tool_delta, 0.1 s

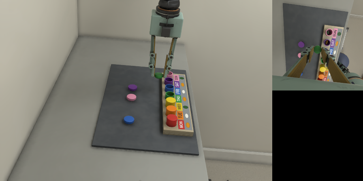R 140 656 1193, -2 100 -4, 100 2 -6, 37. Base. Camera 766, 4 54 84, 100 -7 0

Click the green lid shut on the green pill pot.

R453528503498504500489 B500500500
